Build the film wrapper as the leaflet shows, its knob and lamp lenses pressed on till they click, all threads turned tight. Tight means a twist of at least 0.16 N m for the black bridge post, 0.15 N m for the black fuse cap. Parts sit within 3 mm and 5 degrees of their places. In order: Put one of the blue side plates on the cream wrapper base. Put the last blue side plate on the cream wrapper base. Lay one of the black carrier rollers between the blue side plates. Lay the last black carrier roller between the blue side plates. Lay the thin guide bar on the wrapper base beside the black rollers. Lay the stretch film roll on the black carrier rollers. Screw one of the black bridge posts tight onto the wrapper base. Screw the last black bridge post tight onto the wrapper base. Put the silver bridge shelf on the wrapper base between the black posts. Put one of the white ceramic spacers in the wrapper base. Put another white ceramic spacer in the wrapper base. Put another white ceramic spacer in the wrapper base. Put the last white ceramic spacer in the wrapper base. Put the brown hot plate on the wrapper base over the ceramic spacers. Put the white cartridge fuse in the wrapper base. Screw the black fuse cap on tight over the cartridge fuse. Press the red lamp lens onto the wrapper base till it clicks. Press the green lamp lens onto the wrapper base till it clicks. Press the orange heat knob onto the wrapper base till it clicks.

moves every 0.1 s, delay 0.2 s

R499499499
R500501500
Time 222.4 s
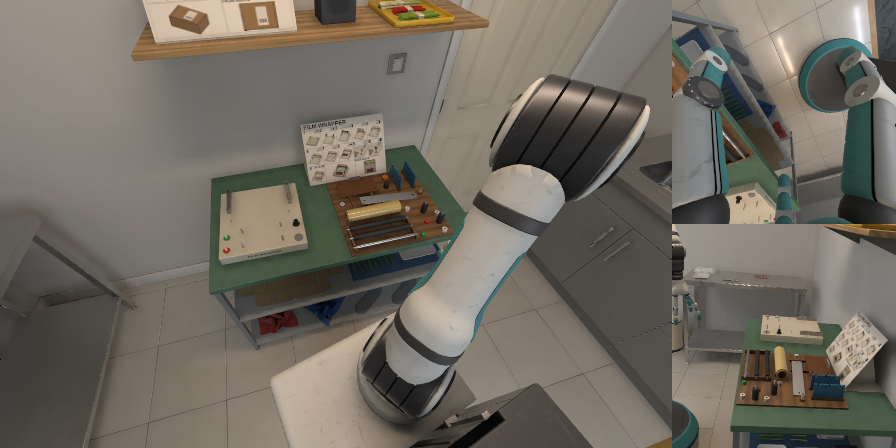C550 R599676365500600500411500454158t500410647i585472647m553573647r447573647l415472647e554540311

R500505500e500506500
R500511499e500512499
R499517499e499518499
R499521499e500521500
R499526500e502523502
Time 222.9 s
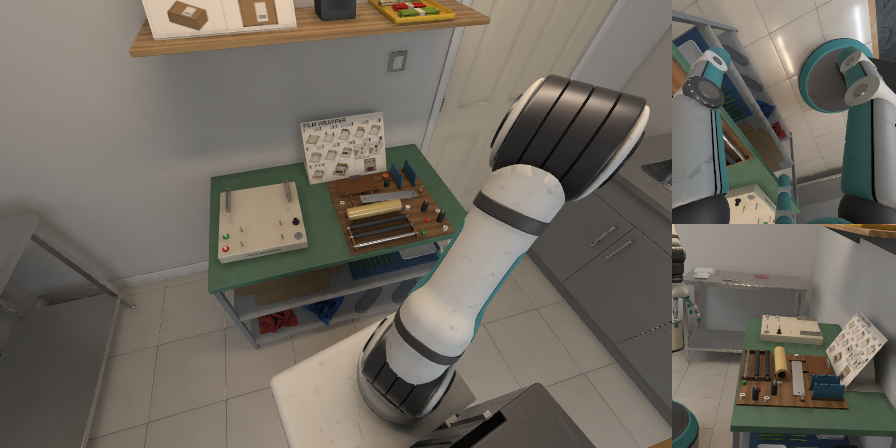C550 R600676365500600500411500454158t500410647i585472647m553573647r447573647l415472647e554539311

R500525500e502523502
R500522500e501522501
R499520499e500521500
R499520499e500521500
R499521499e500521500
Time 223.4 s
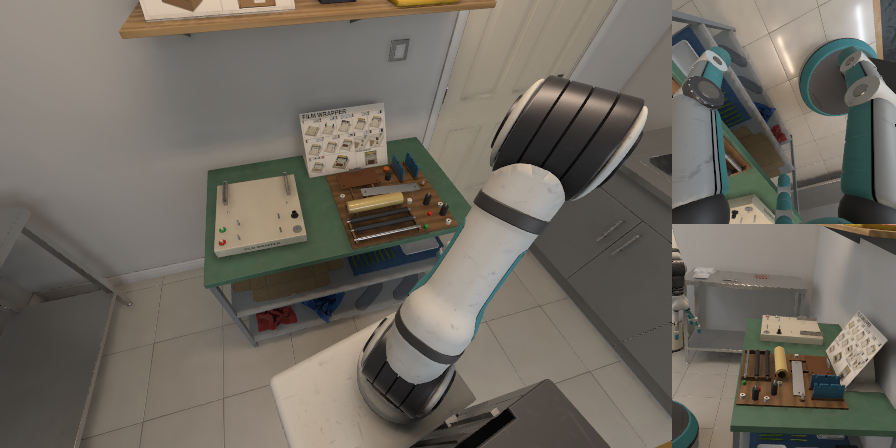C550 R600677365500600500411500454158t500410647i585472647m553573647r447573647l415472647e554540312

R500519499e500521499
R500519499e499521499
R500521499e500522500
R499522499e500522500
R499522500e500522500
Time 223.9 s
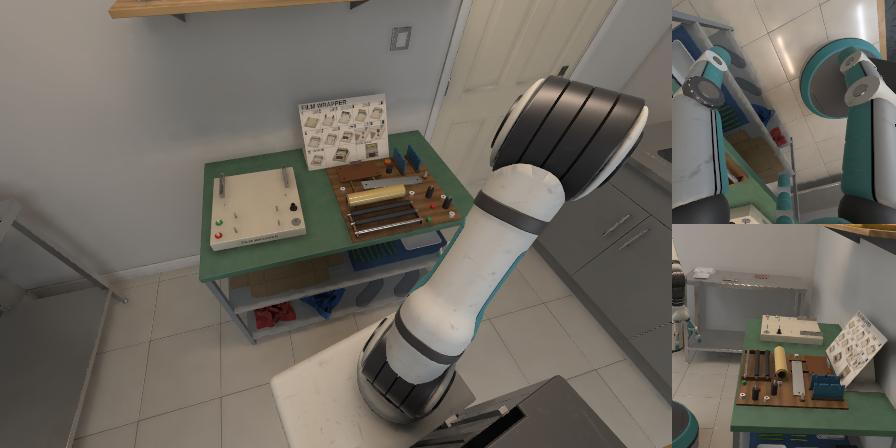C550 R600677365500600500411500454158t500410647i585472647m553573647r447573647l415472647e554539312

R499521500e500522500
R500521500e500521500
R500520499e500521500
R500519499e499520499
R499515499e498519497
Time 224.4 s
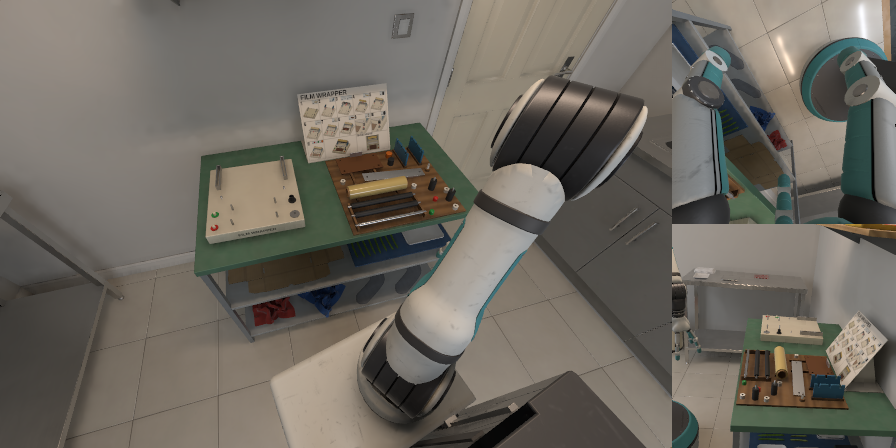C550 R600678365500600500411500454158t500410647i585472647m553573647r447573647l415472647e554539312

R499510499e497515497
R499504500
hold
R500500500
hold
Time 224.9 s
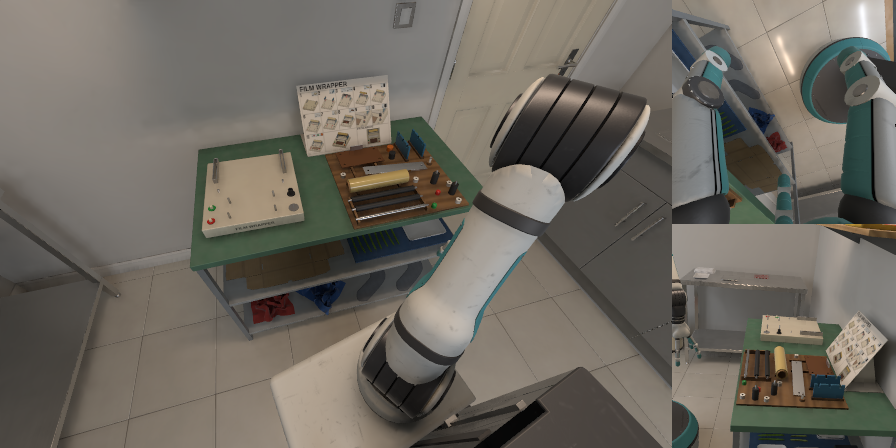C550 R599675365500600500411500454158t500410647i585472647m553573647r447573647l415472647e554540311

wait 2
Ri504499498l496499498
Ri512496494l488496494
Ri513496493l487496493
Ri517495490l483495490
Ri513496491l487496491
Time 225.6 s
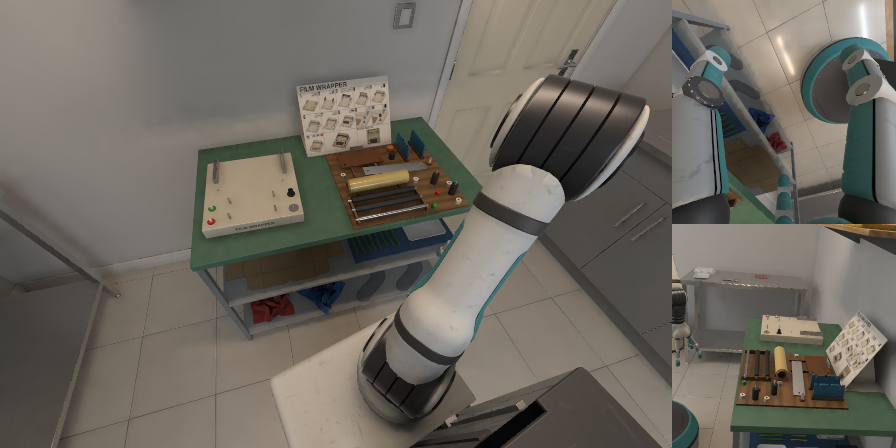C550 R599676365500600500411500454158t500410647i590471645m553573647r447573647l410471645e554540311

Ri512496491l488496491
Ri509497493l491497493
hold
R499499501t500501500m499499500r501499500
R497494511501501500500t500505500m497496500r503496500
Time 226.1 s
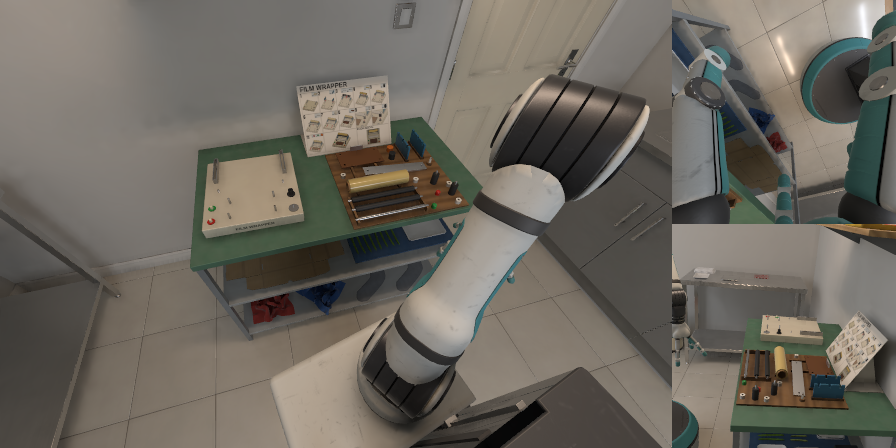C550 R599676365500600500411500454158t500410647i611464631m553573647r447573647l389464631e554540311

R495488523502502500500t500508500m495494500r505494500
R493484533502502501500t500510500m494492500r506492500
R493482538502502501500t500510500m494492500r506492500
R492482541503502501500t500508500m494492500r506492500
R491484542503503501500t500506500m494491500r506491500
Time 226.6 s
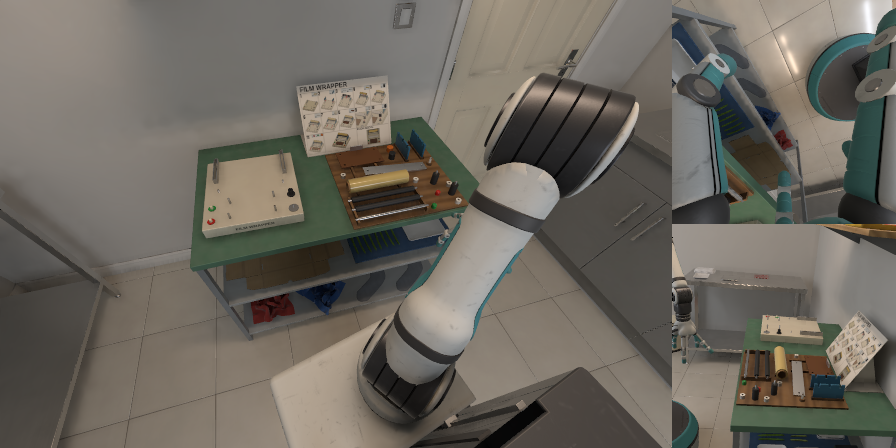C550 R598672374500600502410501456147t500419647i611464631m548566647r452566647l389464631e552540313

R491486543503503501500t500505500m494491500r506491500
R492489543503503501500t500506500m494491500r506491500
R492491544503503501500t500507500m494491500r506491500
R491494544503502501500t500508500m493491500r506491500
R491496544503502501500t500508500m493491500r507491500
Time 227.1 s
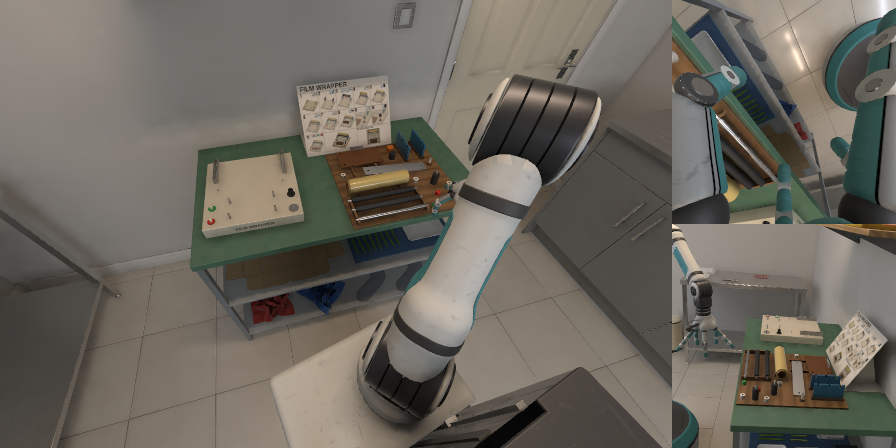C550 R594664397499600506408501461118t500430647i611464631m538553647r462553647l389464631e551544321

R491497544504503501500t500508500m493491500r507491500
R491498544504503501500t500508500m493491500r507491500
R491499544503503501500t500508500m493490500r507490500
R491499544503502501500t500509500m493490500r507490500
R492499544503502501500t500510500m493490500r507490500
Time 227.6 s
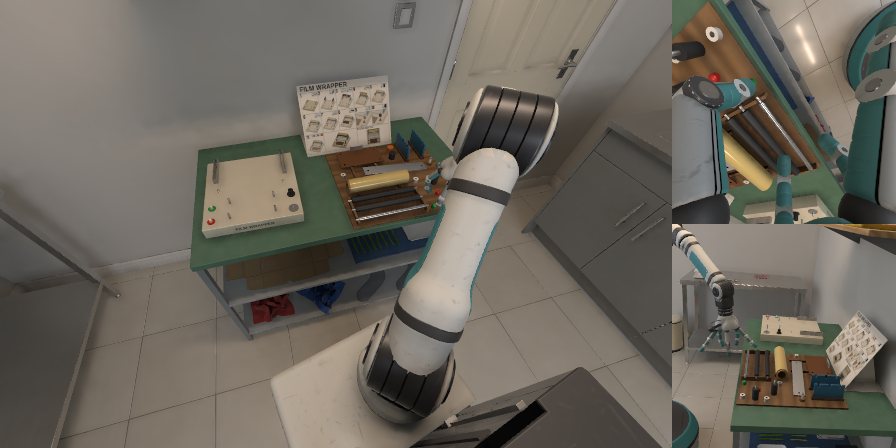C550 R589662421497599511406501466087t500442647i611464631m528539647r471539647l389464631e552552332

R491499543504503501500t500510500m493491500r507491500
R491499543504503501500t500511499m493491499r507491499
R491499543503502501500t500511499m493490499r507490499
R492499542503502501500t500511500m493490500r507490500
R493499536503502501500t500511500m497496500r503496500
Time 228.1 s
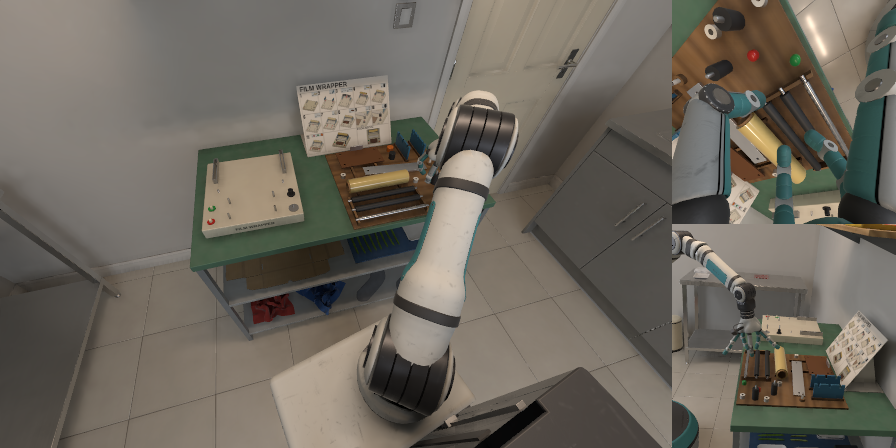C550 R584662445496599516405501470054t500458647i611464631m518525647r482525647l389464631e552565345

R494498527503502501500t500511500m497496500r503496500
R497499515t500511500
Rt500503499m498497499r502498499
Rt500508496i499500500m494492496r506492496l501500500
R499498498t500502500i501499498m500499500r500499500l499499498
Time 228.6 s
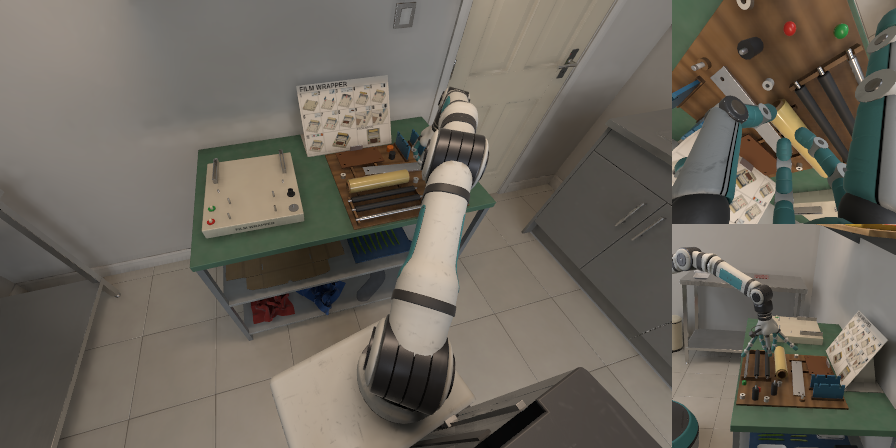C551 R581662462495598519404500473028t500475647i611464631m512517647r488517647l389464631e552581355

Ri502499498m501501501r499501501l498499498
Rt500501502
Rt500504498i503499497m498498498r502497498l497499497 B504497500
Rt500502500i503499497m501501500r500501500l497499497 B512491500
Rt500500501 B522483500
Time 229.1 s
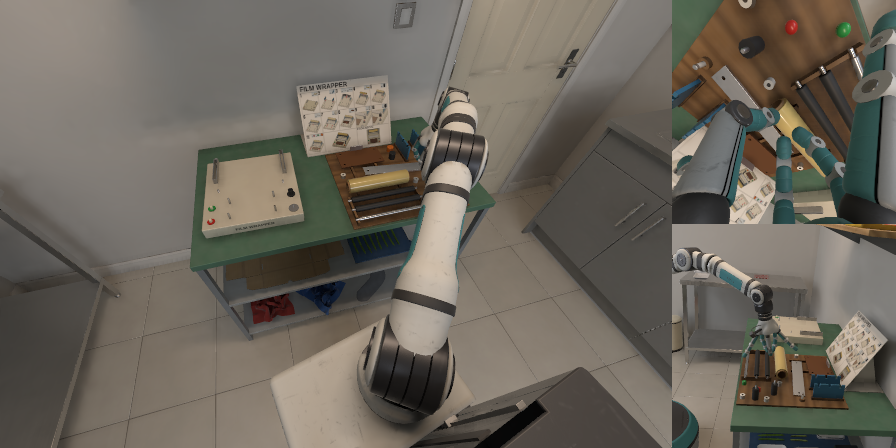C550 R581662462495598520404500473022t500479646i610464632m510514646r489515646l390464632e552580355

Ri504499496l496499496 B530477500
Ri503499497r499501501l497499497 B537471500
B543467500
Rl497499497 B547464500
B549463500
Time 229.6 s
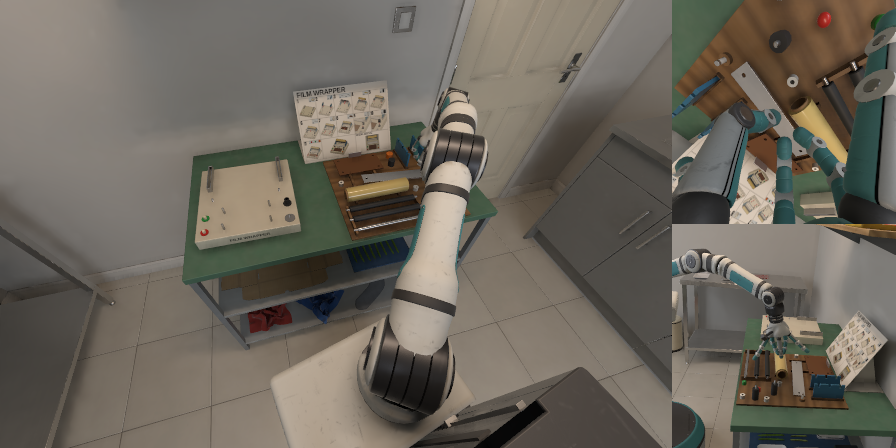C550 R581662463495598520404500473021t500481647i611464631m511515646r489515646l389464631e553581356

B549463501
B548464501
B544466500
B539470500
B532476500
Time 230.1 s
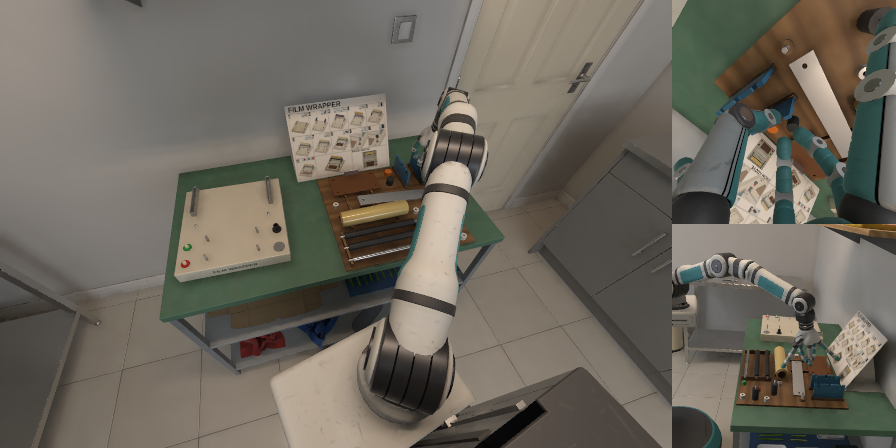C551 R581663462495598520404500473022t500481647i611464631m511515646r489515647l388464630e552581355

B524482500
B515489500
hold
hold
R499500498 B500500500
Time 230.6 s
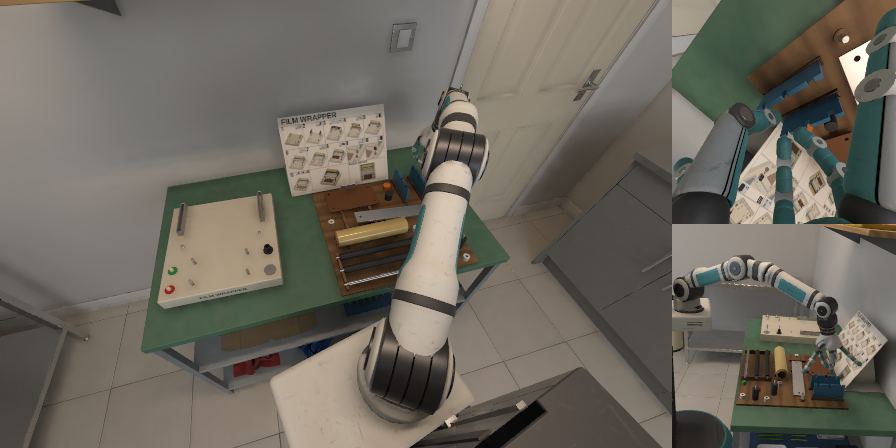C551 R581663461495598520404500473022t500481647i611464631m511515646r489515647l388464630e552580353

R500509499
R500519500
R500525499
R500525498
R501523498
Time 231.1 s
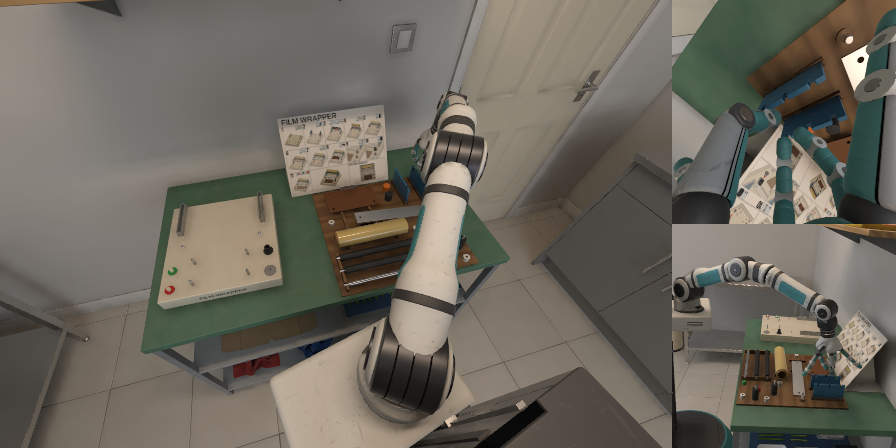C551 R581666462495598520404500473022t500481647i611464631m511515646r489515647l388464630e553582355

R501517498
R500508498
hold
hold
hold
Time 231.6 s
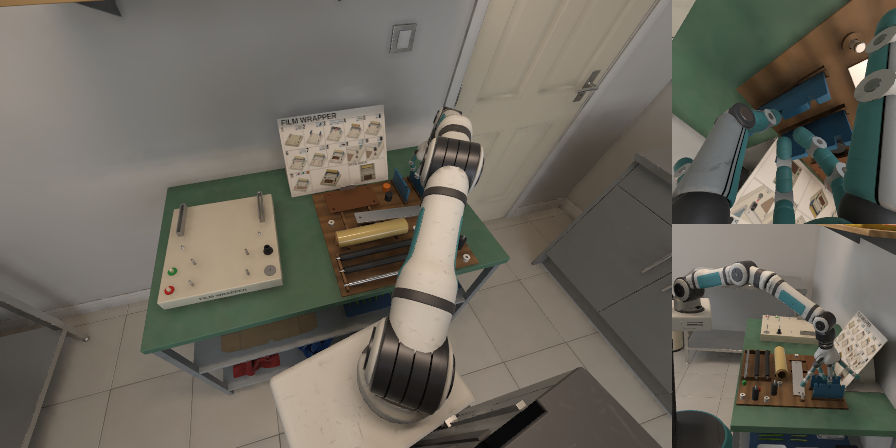C551 R581677462495598520404500473022t500481647i611464631m511515646r489515647l388464630e553586357

hold
R499498498
hold
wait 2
R501505500500501500500
R502513502
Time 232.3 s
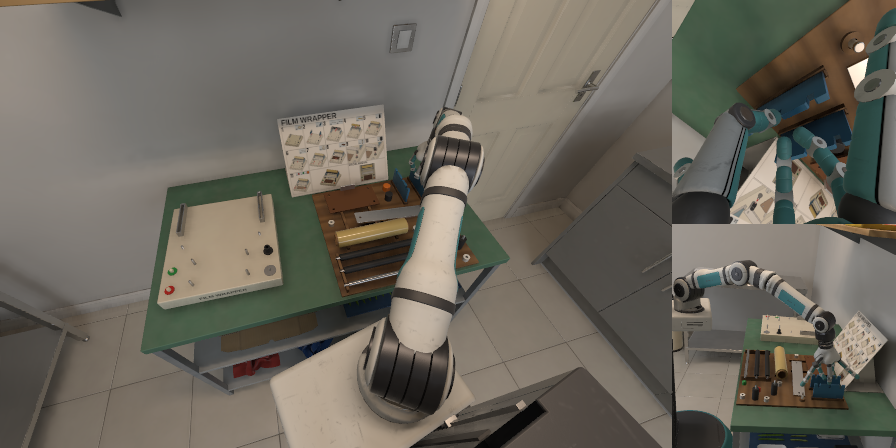C550 R581677462495598520404500473022t500481647i611464631m511515646r489515647l388464630e553585357

R501518503
R500517503
R499516502
R499513502
R499507501
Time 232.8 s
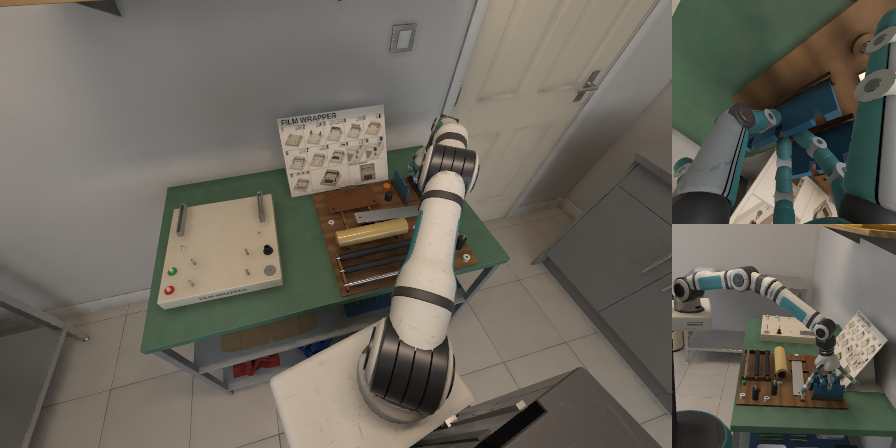C551 R582685463495598520403500474022t500481647i611464631m511515646r489515647l388464630e554591359

R499502499
hold
Rt500502500i502500498m499499501r501498500l499500499
Rt500506500m497497501r503496500
Rm497496500r503496500
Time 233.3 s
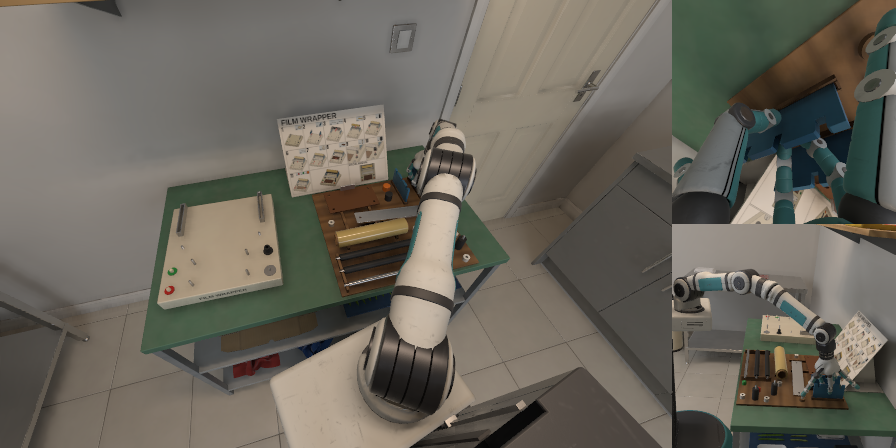C550 R581688464495598520403500474022t500481647i611464631m511515646r489515647l388464630e554594360

Rt500506500m496495500r503495500
Rt500506500m496495500r503495500
Rt500506500m497495500r504495500
Rt500501499m496494499r501499499
Rt500511493i501499499m494491494r506492494l499500499
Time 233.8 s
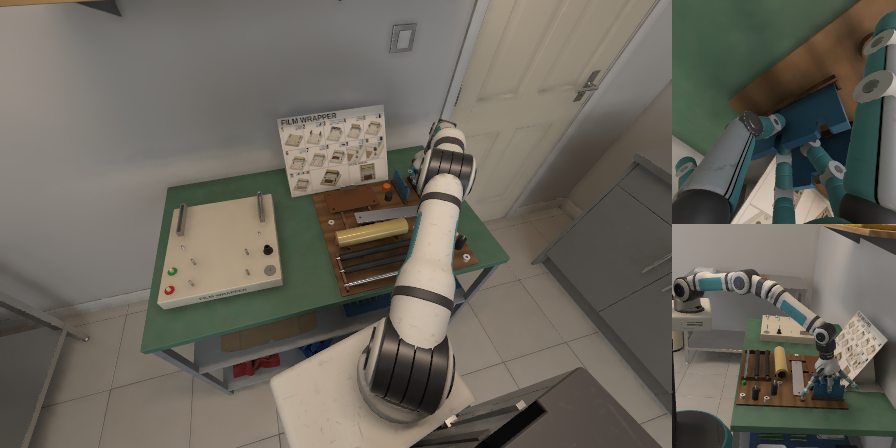C550 R581688464495598520403500474008t500489648i610465632m507510648r492510648l389464631e554594360

Rt500521485i499500501m489485487r511485487l502501501
Rt500528480i496501504m486480482r515480483l505501504
Rt500526481i493502505m486481483r514481484l506502505
Ri493502506l504501503
Ri494502505l503501502
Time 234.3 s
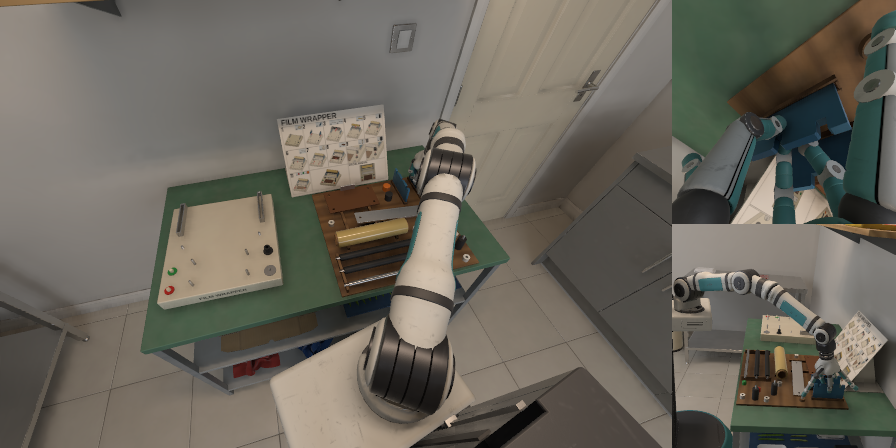C551 R581688464495598520403500474004t500491646i608465634m506508647r494509646l395466636e554594360

Ri494502504
hold
Ri499500501m487480483l498500499
hold
R500497499
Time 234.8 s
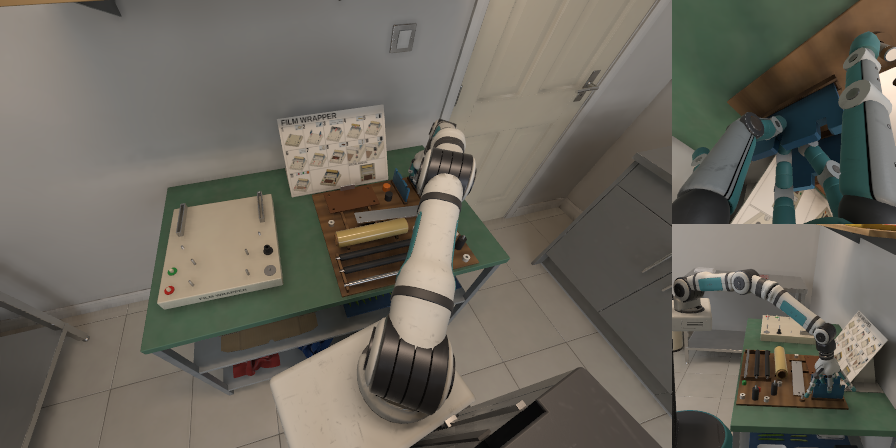C551 R581688464495598520403500474004t500491646i595469643m506508647r494509646l403468642e554594360

hold
hold
hold
R499484499
R498470498i501500499r512481485
R492461497
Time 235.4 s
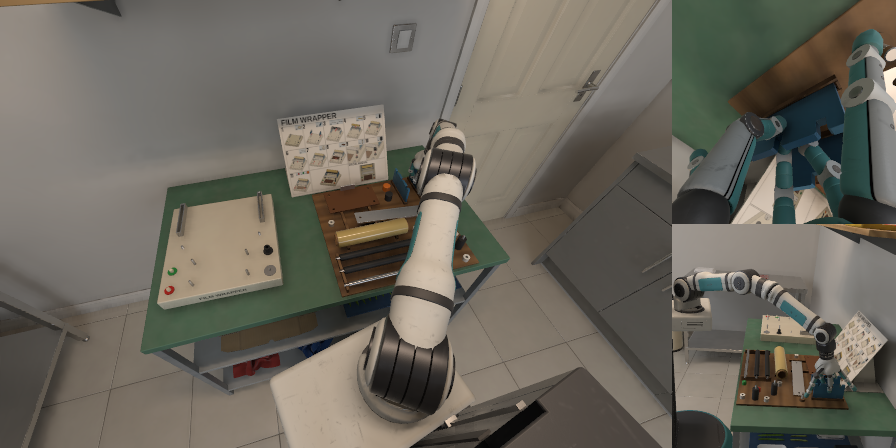C551 R581688464495598520403500474004t500491646i598468641m506508647r494509646l400468640e554594360

R483461494
R472460493
R464462490501500501500
R456472488501501501500
R451482486
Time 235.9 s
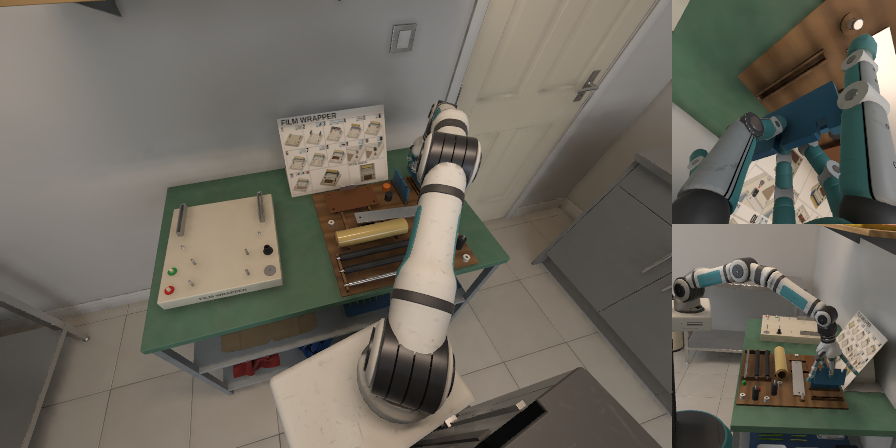C551 R575670462495598520403500474004t500491646i595469643m506508647r494508646l400468640e550581356

R448492486
R447496486500500500500
R447498486
R447498486
R447498485501500500500
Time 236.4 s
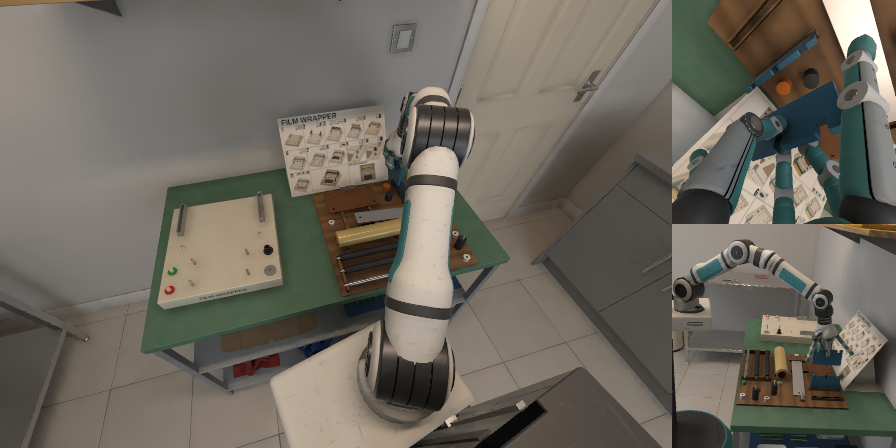C550 R549662456495598522403500475004t500491646i595469643m506508647r494508646l400468640e538565349

R447498485
R447498486
R447498486500501501500
R447498486
R448498486
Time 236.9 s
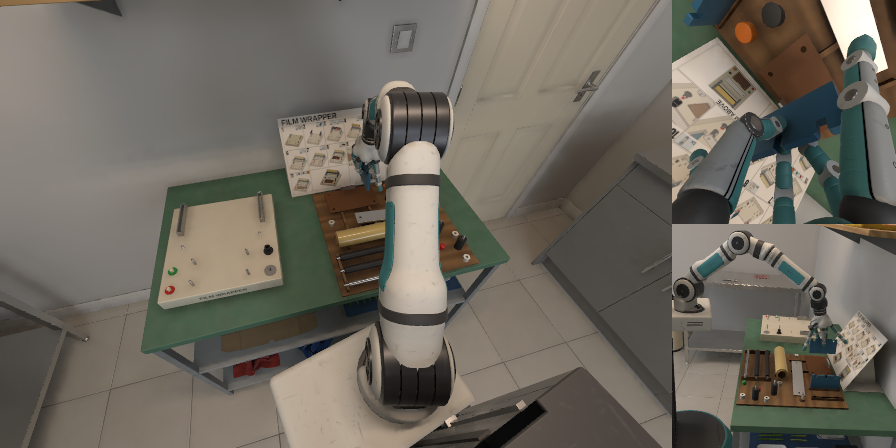C550 R521662449495597523403501475004t500491646i595469643m506508647r494508646l400468640e526557343

R448499486501500500500
R447498486
R447498486
R448498486500500501500m487479482r511481486
R448499486
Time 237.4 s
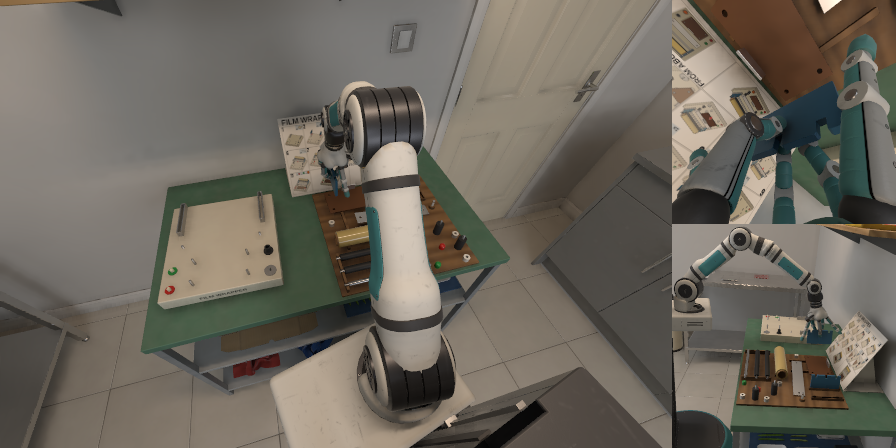C550 R493662442495597524403501476004t500491646i595469643m506508647r494508646l400468640e515554339

R448498486501500501500
R448498487
R448498487
R448501486
R449503486501501500500
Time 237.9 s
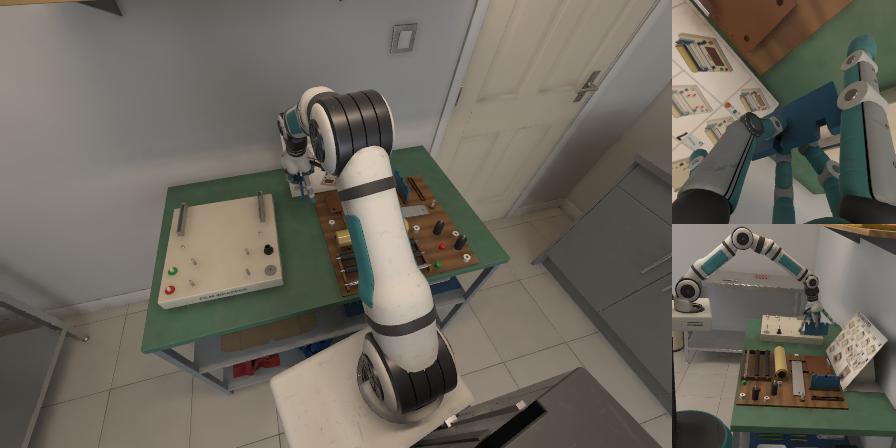C550 R464662435494597525403500477004t500491646i595469643m506508647r494508646l400468640e503555336

R451507487
R454510488
R464511490
R475510493
R488505496
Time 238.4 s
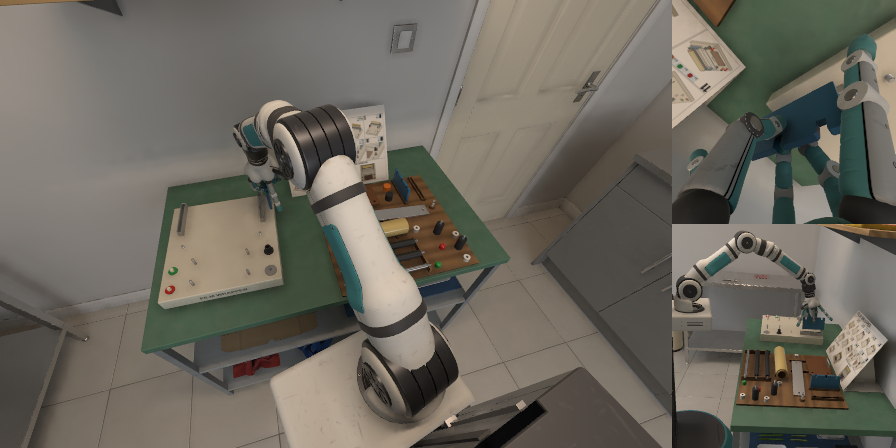C550 R437665429495597525403501478004t500491646i595469643m506508647r494508646l400468640e491561336

R497500498
R501498499501500501500
hold
hold
hold
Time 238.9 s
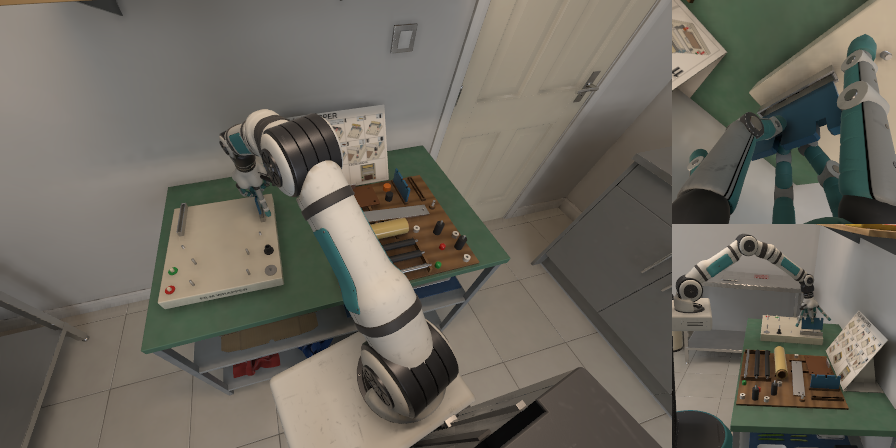C550 R430669427494596526403500478004t500491646i595469643m506508647r494508646l400468640e487563336

hold
R502499500
R503499501
R503499500
hold
hold
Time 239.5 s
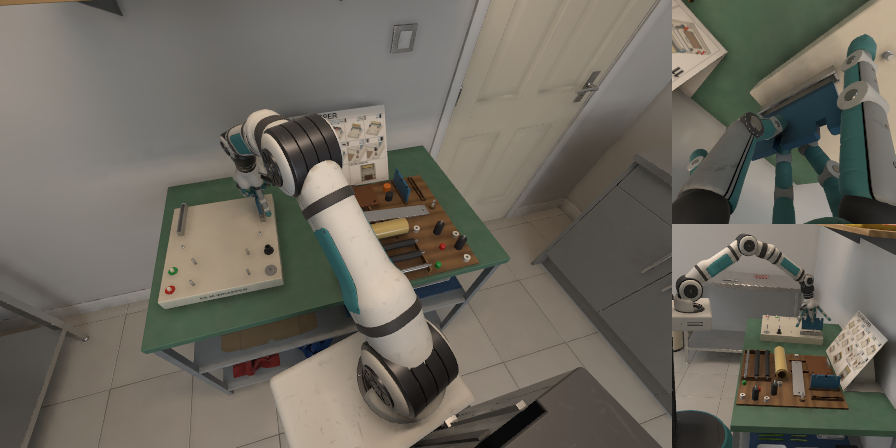C550 R430669427494596526403500478004t500491646i595469643m506508647r494508646l400468640e487563336

Rr510481486
R501499500
R501501500
R501502500
R501502500
R501502500
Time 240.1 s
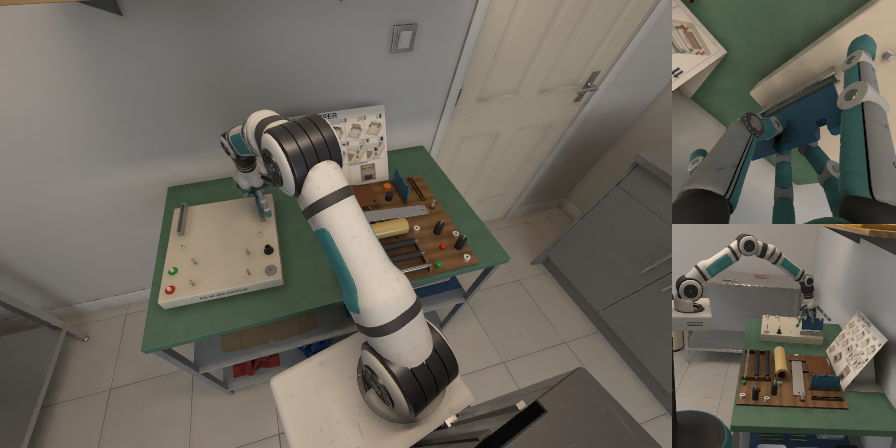C550 R430669427494596526403500478004t500491646i595469643m505508647r493508646l400468640e487564336

R501503499
R501503499
R501503499
R502502499
R502500498
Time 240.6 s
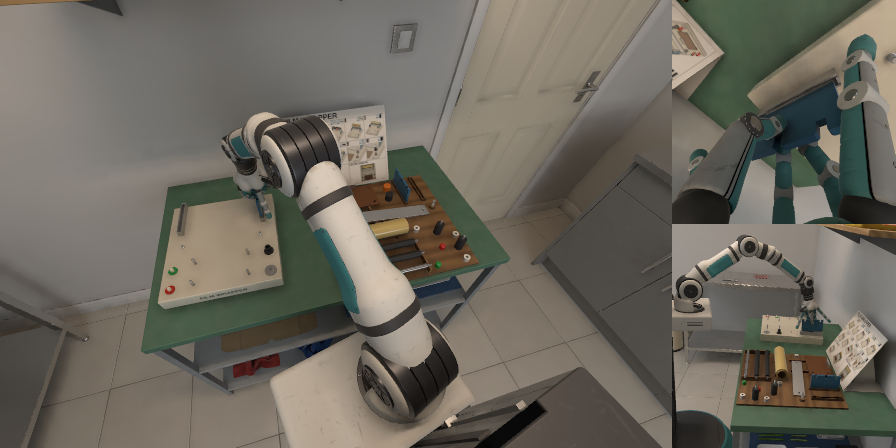C550 R430672427494596526403500478004t500491646i595469643m505508647r493508646l400468640e487565337

R502499497499500499500
R501500499498500499500
R501501501497500499500
R501502501496500499500
R501502501496500500500
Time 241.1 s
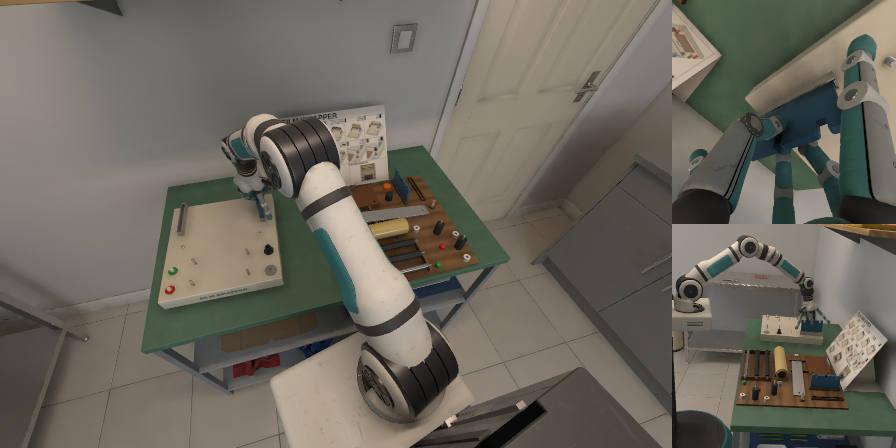C550 R430673427495597525403501478004t500491646i595469643m505508647r493508646l400468640e486566337

R501502501498500500500
R502503500
R502503499
R502503500
R501503500t499526481m488478482r509481487
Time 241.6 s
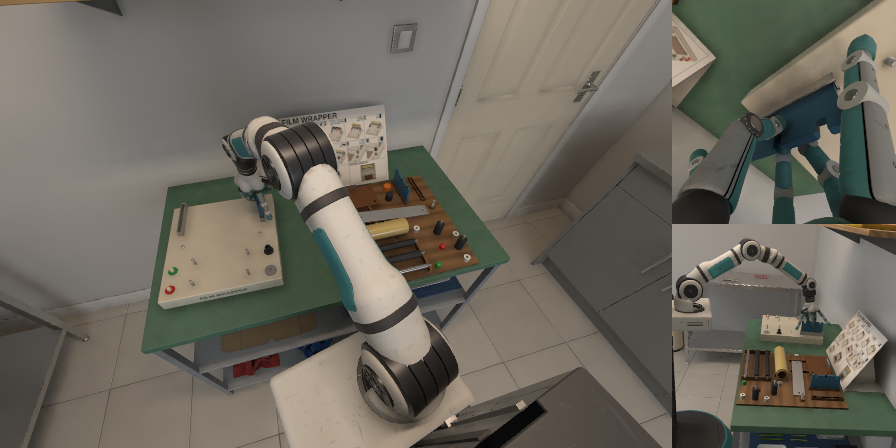C550 R430675427496598520403501477004t500491646i595469643m505508647r493508646l400468640e485569339

R501503500
R501503500
R502502500
hold
hold
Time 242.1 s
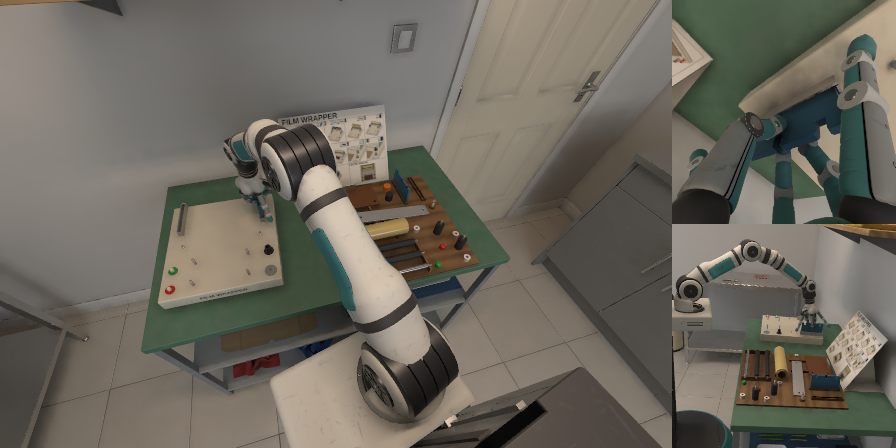C550 R430678427496598520403501477004t500491646i595469643m505508647r493508646l400468640e485570340

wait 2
Rt500516490i503499498m492486490r506488493
Rt500503499i501500500m499497499r501498499
Rt500499500m500501500r500501500
hold
Rt500500499m500500499r499500499
Rt500500499i499500500m501500499r499500499
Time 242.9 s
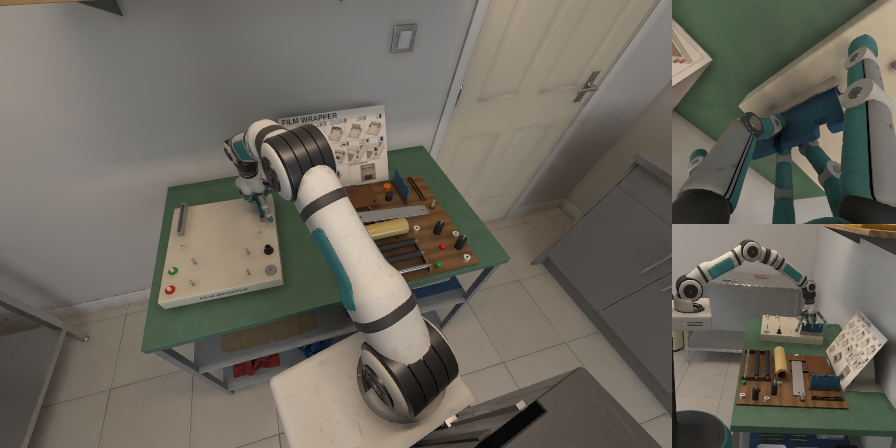C550 R430678428496598520403501477008t500489647i595469643m506510648r493510647l400468640e485570340

R501499499t500496499i503499498m503503499r498503499l498499498
Rt500493499i510497493m505505499r497505499l494498495
Rt500494500i512496492r497505500l492497493
Rt500497501i510497493m502502501r499502501
Rt500500501i507498494m500500501l493497495
Rl489496490
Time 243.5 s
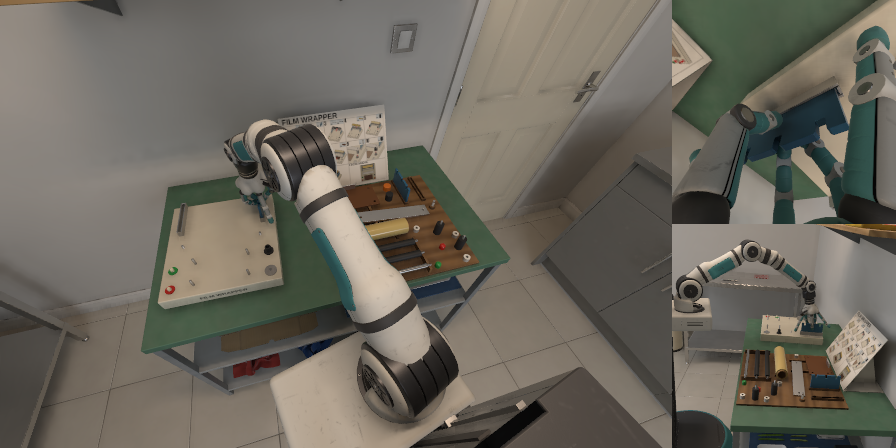C550 R430678427496598520403501477019t500482646i603467638m510514646r490514646l399468639e485570340

Ri505498495l491497492
Ri504498496
hold
hold
R502486497
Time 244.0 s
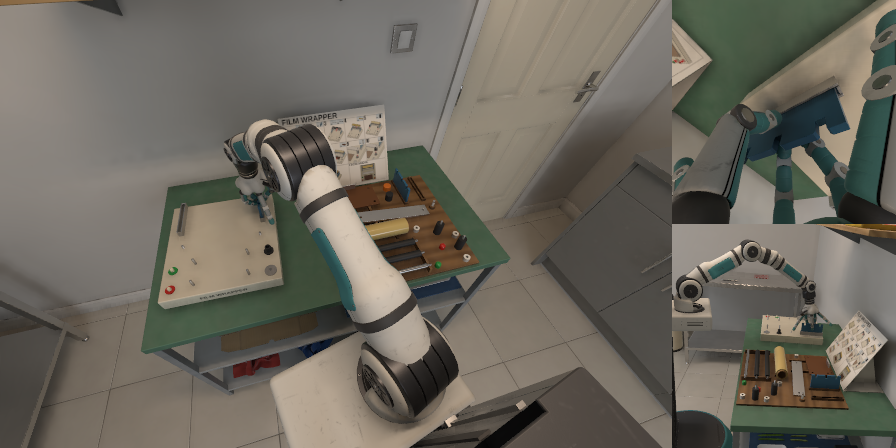C550 R430678427496598520403501477019t500482647i611464631m510514647r490514647l388464630e485570340

R504473495
R511468495
R522474498t500499500m501501500r499501500
R537484505
R549494510
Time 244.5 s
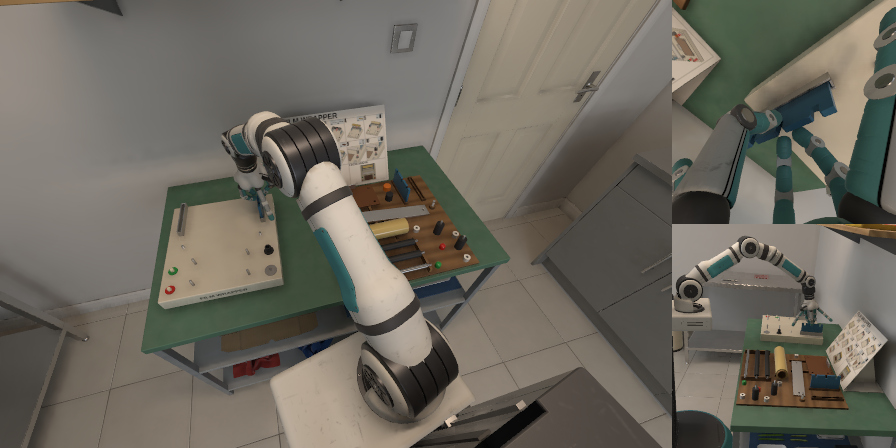C550 R432670426496598521403501477019t500482647i612463629m510514647r490514647l387463629e487565337

R554499512500499500500
R554498513
R554498512
R555499512
R555500512
